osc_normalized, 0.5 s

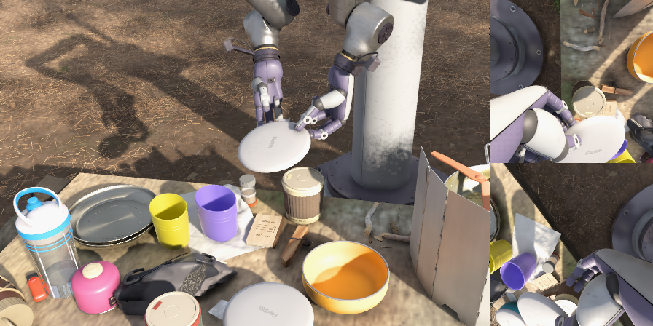R 415 -123 178, 79 59 -19, -16 -10 -98, 50, tips 16 19 136, 26 85 138, 6 85 138, -11 31 88. L 442 -18 192, 77 -54 -34, 31 -16 94, 5, tips 17 -46 136, 24 -67 137, 6 -66 137, -11 -27 71. Camera 1308 470 735, -68 -51 -53, -56 83 -8

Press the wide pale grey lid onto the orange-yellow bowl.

[-0.149, -0.422, 0.000, -0.052, 0.076, -0.231, 0.06, 0.000, 0.000, 0.000, 0.000, 0.000, 0.000, 0.000, 0.000, 0.000, 0.000, 0.000, 0.000, 0.129, 0.207, -0.034, -0.003, -0.062, 0.247, 1.00, 0.000, 0.000, 0.000, 0.000, 0.000, 0.000, 0.000, 0.000, 0.000, 0.000, 0.000, 0.000]
